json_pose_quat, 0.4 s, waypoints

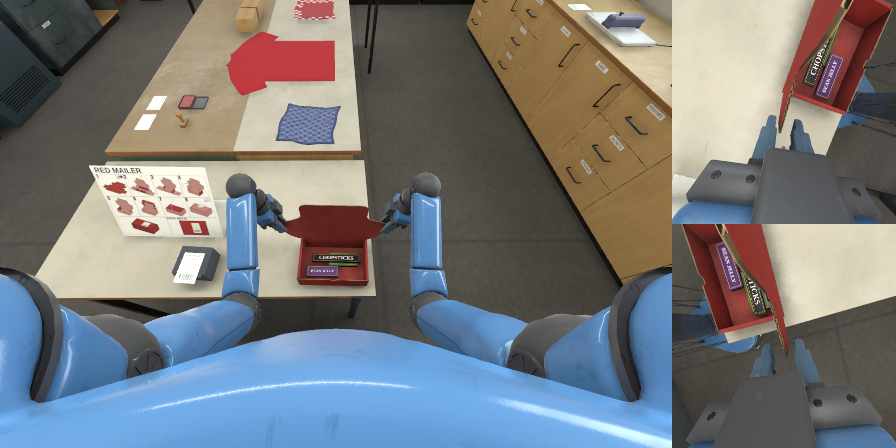R 508 -172 993, 1 31 -95, 99 -10 -2, 30. L 508 185 993, 2 -30 -95, -99 -15 3, 23. Base. Head 0 60. Camera 97 0 1719, 50 0 -87, 0 -100 0
{"right": {"position": [0.508, -0.172, 0.993], "rotation": [0.113, -0.733, -0.662, -0.107], "gripper": 0.030}, "left": {"position": [0.508, 0.185, 0.993], "rotation": [0.111, 0.750, -0.644, 0.106], "gripper": 0.023}, "base": [0.000, 0.000, 0.000], "head": [-0.001, 1.049]}

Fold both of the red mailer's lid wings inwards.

{"right": {"position": [0.510, -0.148, 0.989], "gripper": 0.000}, "left": {"position": [0.511, 0.161, 0.989], "rotation": [0.112, 0.751, -0.643, 0.107], "gripper": 0.000}}
